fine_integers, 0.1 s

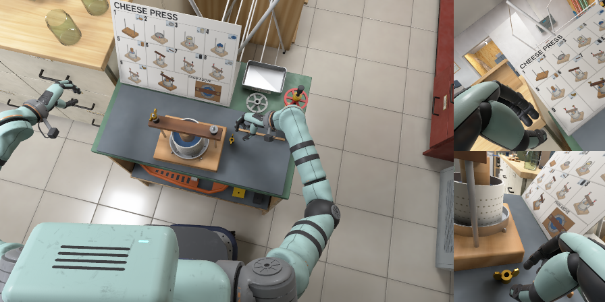R 502 -174 58, -37 39 -84, 73 69 0, 15, tips 13 20 105, 13 59 105, 5 36 62. L 537 331 204, 37 -28 -89, -89 17 -42, 15, tips 13 -25 104, 18 -53 105, 4 -53 105. Base. Camera 132 -151 1069, 29 2 -96, 6 -100 0
50188,-17422,5829,-10299,-23864,-3014,1505,1253,1999,10463,1295,5885,10534,527,3642,6242,53696,33110,20380,-18214,23104,-6919,1530,1286,-2528,10414,1772,-5312,10513,362,-5324,10533,0,0,0

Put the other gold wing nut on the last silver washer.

50075,-17123,5663,-10305,-23872,-3005,1514,1267,1986,10463,1314,5854,10531,522,3646,6167,53696,33102,20387,-18216,23106,-6915,1537,1293,-2520,10414,1771,-5319,10513,362,-5328,10530,6,11,0
